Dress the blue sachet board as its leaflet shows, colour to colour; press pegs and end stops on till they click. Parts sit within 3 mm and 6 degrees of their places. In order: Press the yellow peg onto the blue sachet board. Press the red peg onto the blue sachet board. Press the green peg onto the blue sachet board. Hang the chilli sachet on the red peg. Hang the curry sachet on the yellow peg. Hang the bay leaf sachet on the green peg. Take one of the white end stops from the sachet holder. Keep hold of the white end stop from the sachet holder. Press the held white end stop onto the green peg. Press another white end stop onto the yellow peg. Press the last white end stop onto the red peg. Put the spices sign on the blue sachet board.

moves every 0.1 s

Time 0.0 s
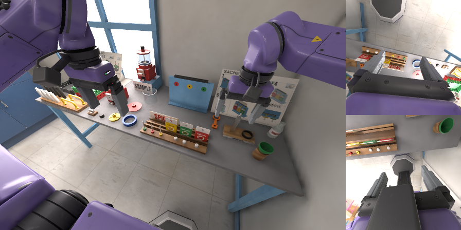C544 R551569318500600500596500472094e600525251 L454557311500600500404500528094e388543279

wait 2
L502501498499500500500
L505503496497500499500
L509505492494499498500
L512507489491499497500
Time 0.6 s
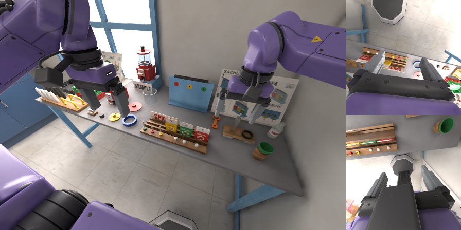C544 R551569318500600500596500472094e600525251 L456557310501600497404502528094e389543280

L516508485489498496500
L520509482486498495500
L524510479484497494500
L528510477481497493500
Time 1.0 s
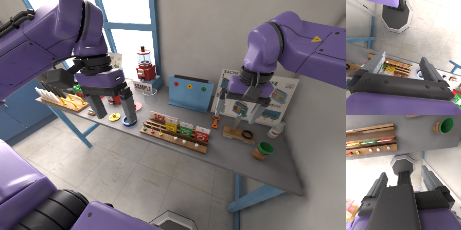C544 R551569318500600500596500472094e600525251 L462560305507598482404511524094e390542282

L532509474479496492500
L535507472476494491500
L539506471474493490500
L543503471473491490500
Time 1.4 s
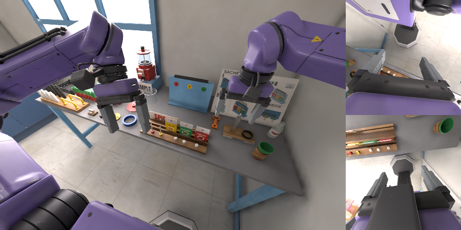C544 R551569318500600500596500472094e600525251 L474563296518589458404526514094e392543286

L546501473472489490500
L550498475470487489500
L553496479469484489500
L556494484468482489500
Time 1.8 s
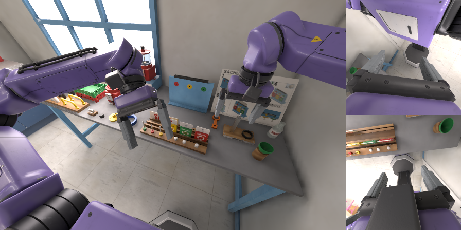C544 R551569318500600500596500472094e600525251 L490563287535568435408538490094e395543291

L558494491468479491500
L560496498467477492500
L561499506468474493500
L561503515468471495500e511512518
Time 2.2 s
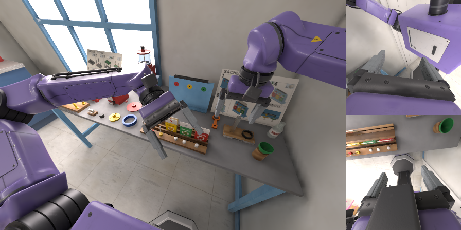C544 R551569318500600500596500472094e600525251 L511562286558536427419536453094e400544297

L560510523469468498500e511516519
L557520530470466501500e512517519
L554531536472465505500e513516518
L548542539474464509500e514519518
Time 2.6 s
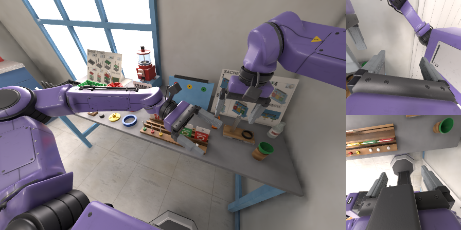C544 R551569318500600500596500472094e600525251 L530567295583513445444513418094e405549303

L542545543476463511500e513518516
L536536548481462510500
L529520553487462509500
L522508556491462509500
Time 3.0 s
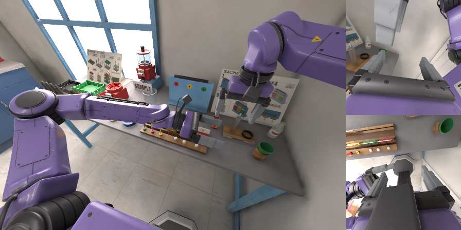C544 R551569318500600500596500472094e600525251 L543579311597513481483487402094e409555308

L514505556492463511500
L506509552492465514500e509503506
L498514546491467516500e509503506
L490520538490470519500e508505506
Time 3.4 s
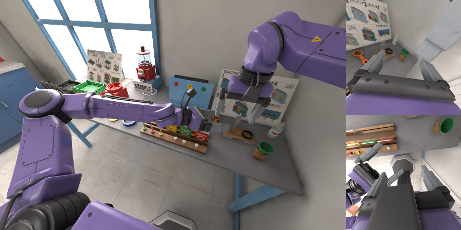C544 R551569318500600500596500472094e600525251 L547582329594527519525478406094e412556311

L483523530489472521500e508506506
L477526520488475522500e509504505
L473528510486478524500e509505506
L470528501485481525500e509505506
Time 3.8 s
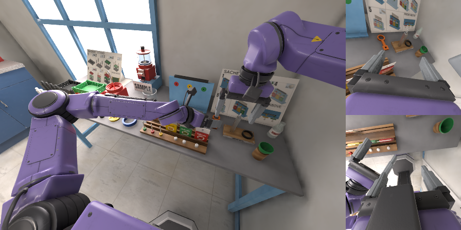C544 R551569318500600500596500472094e600525251 L540591337575553539558475422094e414557313

L467527493484484525500e509505505
L465525485483486525500e509505505
L464522479483489525500e508503504
L463518473482491525500e509504505
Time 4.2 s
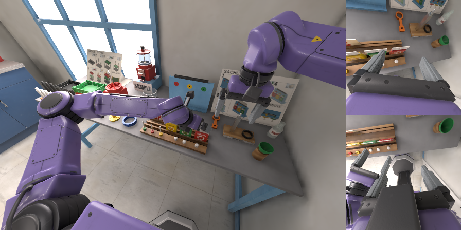C544 R551569318500600500596500472094e600525251 L528600333550578537576480438094e417559314

L463515469482493524500e508503504
L464510466482495522500e508502503
L466507465482496521500e507502503
L468502465482498520500e507502503
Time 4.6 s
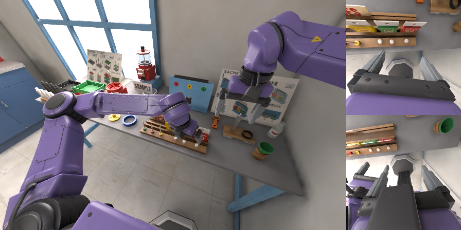C544 R551569318500600500596500472094e600525251 L516604322526594521584489447094e419561315

L470499466483498518500e507503503
L472496467484499517500e506503503
L474494469485500515500e505504503
L477493472487501513500e505502502
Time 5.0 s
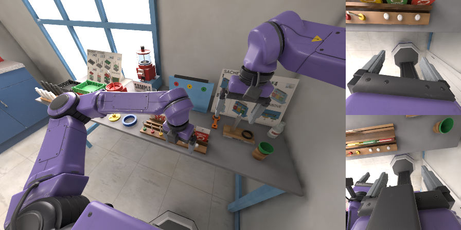C544 R551569318500600500596500472094e600525251 L507603310506600502586496450094e421562316

L480493475488501511500e504503502
L484493479490500510500e504502502
L487493482491500508500e504503502
L490494487493500506500
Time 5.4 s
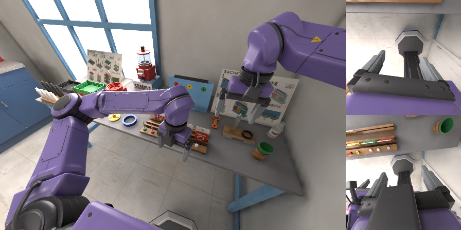C544 R551569318500600500596500472094e600525251 L501601303495599489586499450094e422563317

L493496491495501504500
L496498495
L498499497
L499499499
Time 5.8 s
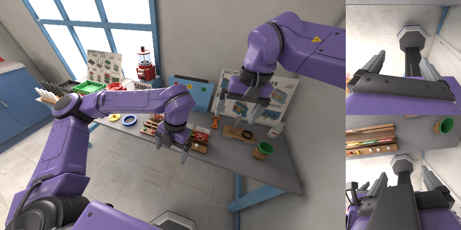C544 R551569318500600500596500472094e600525251 L499600300491598485586500449094e422563317

hold
hold
hold
B501500502
B504500511
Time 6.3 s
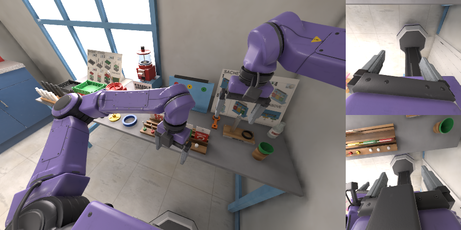C544 R551569318500600500596500472094e600525251 L499600300491598485586500449094e422563317

B508500525
B513500542
R498500502 B517501556
R498500502 B521501567
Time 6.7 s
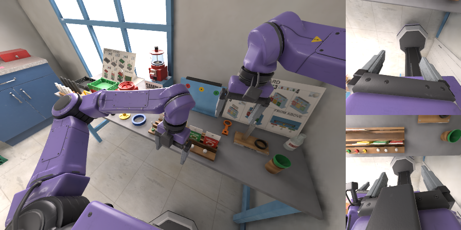C544 R551569318500600500596500472094e601525247 L499600300491598485586500449094e424563318

L498500501500499500500 B524502575
B526502579
R499500500 L499500500 B526502580
B525502576
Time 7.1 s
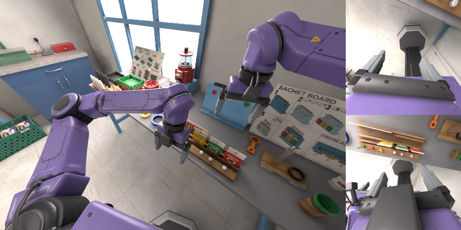C544 R551569318500600500596500472094e601525247 L499600300491598485586500450094e424563317

B523502571
B520501562
R500500499 B516501550
B512501536
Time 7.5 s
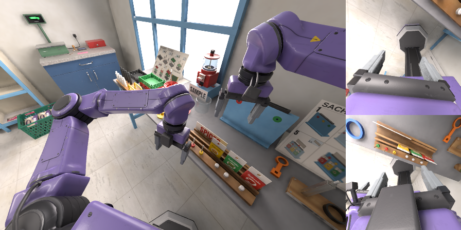C544 R551569318500600500596500472094e600525248 L499600300491598485586500450094e423563317

B507500521
R502499498 L501500499 B504500502
L502500499500501500500 B508500484
B517500465
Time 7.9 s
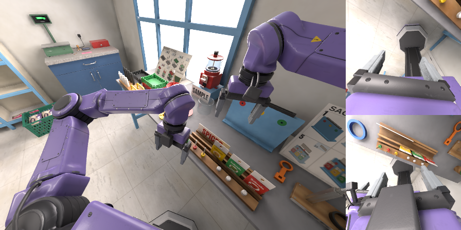C544 R551569318500600500596500472094e600525252 L499600301492599485586500449094e421563316

R503501501 L503500501 B526499448
B532498435
R503502502 B535498428
R502500499 B535498428
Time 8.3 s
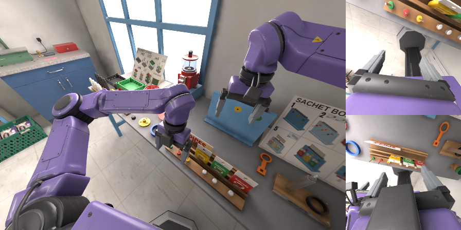C544 R551569317500600500596500472094e599525251 L499600300491598485586500449094e419563313

B533498433
B528498443
B521499458
B512500477
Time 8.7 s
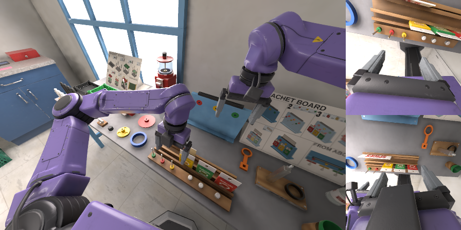C544 R551569317500600500596500472094e599525250 L499600300491598485586500449094e421563315

hold
R496498498 L497499498
hold
hold
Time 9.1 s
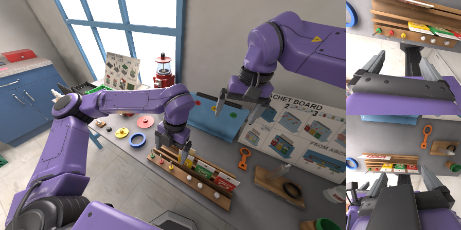C544 R551569318500600500596500472094e601525251 L499600300492599485586500449094e422563317

hold
hold
hold
hold
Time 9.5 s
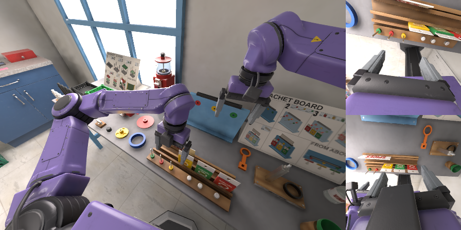C544 R551569318500600500596500472094e600525251 L499600300491598485586500449094e422563317

R500497500 L500497500
R500490500e500491500 L500490500e500490500
R500481500e500482500 L500481500e500481500
R500474500e500474500 L500474500e500474500
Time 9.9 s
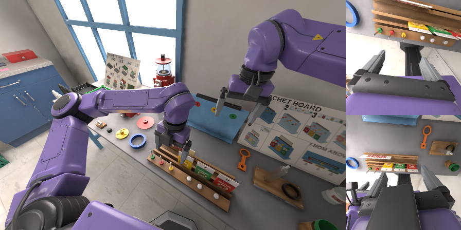C544 R551568318500600500596500472094e600526250 L499599300491598485586500449094e422563317

R500475499e501473500 L500475499e500474500
R500481500e501479500 L500481500e500481500
hold
hold
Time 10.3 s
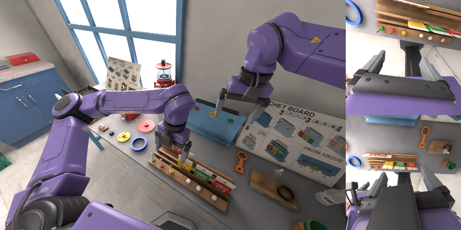C544 R551569318500600500596500472094e600525251 L499600300491598485586500449094e422563317

hold
hold
hold
R507499497500502500500 L500503499500500500497
R515500495500504500500 L500509500500500500480
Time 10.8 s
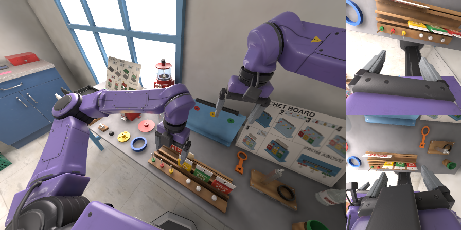C544 R551569318500600500596500472094e601525251 L499600300491598485586500449091e422563317

R531500490500508500500 L500518500
R545500486500511500500 L501525500500500500484
R559499481500516500500 L501531499
R568499478500518500500 L501534499500500500484
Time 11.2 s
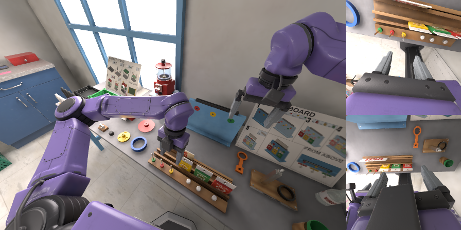C544 R565569314500600500592500461094e608527243 L499608300491598485586500449058e422567318

R574500476500520500500 L501536499
R574500476499519500500 L501536500500500500483
R569500478499518499500 L501535500
R560500480499516499500 L500532501501500500497
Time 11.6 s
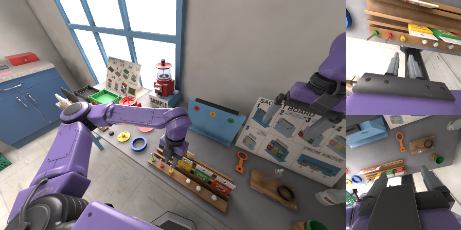C544 R589569307499600500581501441094e619532230 L499620300491598485586500449025e421573318

R546500485499513499500 L500525500
R531499490499509499500 L500517500
R517499495 L500509500
hold
